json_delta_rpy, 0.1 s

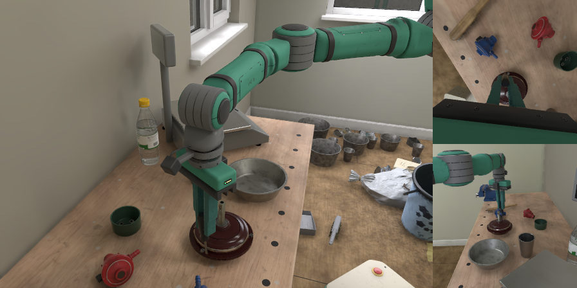R 23 760 128, 0 0 -100, 98 18 0, 17. Camera -452 1012 637, 75 -44 -50, -50 -87 1

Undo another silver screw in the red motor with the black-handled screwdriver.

{"arm": {"position": {"x": 1.5, "y": 0.8, "z": -0.8}, "rotation": {"roll": -0.2, "pitch": 0.2, "yaw": 10.1}, "grip": 0.06}}
